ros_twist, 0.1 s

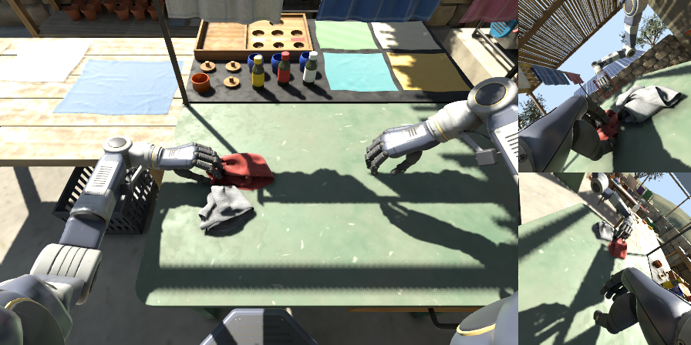R 467 -307 893, 0 0 -100, 8 100 0, 30, tips 15 24 124, 21 69 126, 4 70 125, -13 70 121, -27 71 110. L 493 126 827, -3 -68 -73, 2 73 -68, 29, tips 15 -25 124, 21 -69 126, 4 -69 125, -12 -70 121, -27 -71 110. Base. Head 0 55. Camera 106 -1 1401, 57 0 -82, 0 -100 0

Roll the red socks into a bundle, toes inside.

right_twist: {linear: {x: 0.000, y: 0.000, z: 0.000}, angular: {x: 0.00, y: 0.00, z: 0.00}}
right_gripper: {position: 0.031}
right_thumb: {thumb_x: 0.000, thumb_y: 0.000, thumb_z: 0.000}
right_index: {index_x: 0.000, index_y: 0.000, index_z: 0.000}
right_middle: {middle_x: 0.000, middle_y: 0.000, middle_z: 0.000}
right_ring: {ring_x: 0.000, ring_y: 0.000, ring_z: 0.000}
right_little: {little_x: 0.000, little_y: 0.000, little_z: 0.000}
left_twist: {linear: {x: -0.003, y: -0.008, z: -0.005}, angular: {x: 0.55, y: 0.01, z: 0.00}}
left_gripper: {position: 0.031}
left_thumb: {thumb_x: 0.000, thumb_y: 0.000, thumb_z: 0.000}
left_index: {index_x: 0.000, index_y: 0.000, index_z: 0.000}
left_middle: {middle_x: 0.000, middle_y: 0.000, middle_z: 0.000}
left_ring: {ring_x: 0.000, ring_y: 0.000, ring_z: 0.000}
left_little: {little_x: 0.000, little_y: 0.000, little_z: 0.000}
cmd_vel: {linear: {x: 0.000, y: 0.000}, angular: {z: 0.00}}
head: {pan: 0.00, tilt: 0.00}
